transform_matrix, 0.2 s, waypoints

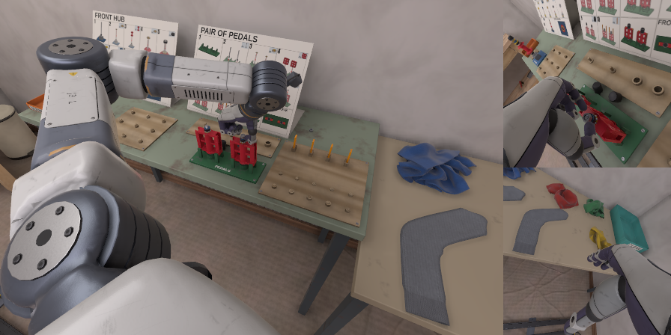R 425 -440 253, 0 0 -100, 100 0 0, 96, tips 15 -12 123, 21 106 124, 4 106 125, -13 107 122, -28 104 102. L 436 458 112, 1 -1 -100, -1 -100 1, 10, tips 18 -29 107, 17 -65 108, 6 -44 74, -10 -40 66, -21 -39 60. Base. Head 47 46. Camera 105 59 534, 47 51 -72, 74 -68 0
right matrix: 0.000 1.000 -0.001 0.425 1.000 0.000 -0.001 -0.440 -0.001 -0.001 -1.000 0.253; gripper: 0.096; thumb: 0.015 -0.012 0.123; index: 0.021 0.106 0.124; middle: 0.004 0.106 0.125; ring: -0.013 0.107 0.122; little: -0.028 0.104 0.102
left matrix: 1.000 -0.005 0.012 0.436 -0.005 -1.000 -0.007 0.458 0.012 0.007 -1.000 0.112; gripper: 0.010; thumb: 0.018 -0.029 0.107; index: 0.017 -0.065 0.108; middle: 0.006 -0.044 0.074; ring: -0.010 -0.040 0.066; little: -0.021 -0.039 0.060
base: 0.000 0.000 0.000
head: 0.828 0.800

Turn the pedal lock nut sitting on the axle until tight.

right matrix: 0.000 1.000 0.000 0.425 1.000 0.000 0.000 -0.440 0.000 0.000 -1.000 0.254
left matrix: 0.885 0.465 0.002 0.436 0.465 -0.885 -0.004 0.457 0.000 0.004 -1.000 0.113; gripper: 0.011
